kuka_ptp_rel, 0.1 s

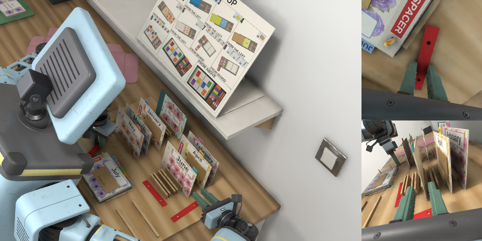R joints 112 59 -105 76 -2 72 -103, 539 -260 72, -3 99 -16, 99 0 -15, 24. L joints 105 37 -80 129 79 -98 114, 382 124 22, 1 1 -100, -40 92 0, 19. Torso joints 338. Base. Camera -156 -919 1380, 45 53 -72, 82 -56 10

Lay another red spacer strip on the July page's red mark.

L: PTP_REL {A1 0.89, A2 -0.45, A3 0.70, A4 0.99, A5 1.53, A6 -0.78, A7 -0.49}
L: GRIP(0.3)
